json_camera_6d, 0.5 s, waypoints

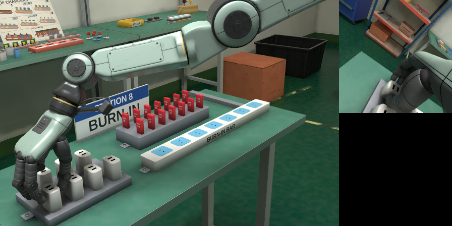R -257 163 871, 3 93 37, -70 29 -66, 36, tips 19 28 149, 31 84 150, 8 84 150, -13 48 79. Camera 540, -3 -93 -38
{"arm": {"position": [-0.257, 0.163, 0.871], "rotation": [0.717, 0.241, -0.654, -0.696, 0.287, -0.658], "gripper": 0.036, "thumb": [0.019, 0.028, 0.149], "index": [0.031, 0.084, 0.150], "middle": [0.008, 0.084, 0.150], "ring": [-0.013, 0.048, 0.079]}}

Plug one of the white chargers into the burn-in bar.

{"arm": {"position": [-0.257, 0.163, 0.871], "rotation": [0.707, 0.251, -0.661, -0.706, 0.286, -0.647], "gripper": 0.013, "thumb": [0.020, 0.031, 0.149], "index": [0.031, 0.075, 0.150], "middle": [0.008, 0.079, 0.150], "ring": [-0.013, 0.048, 0.079]}}
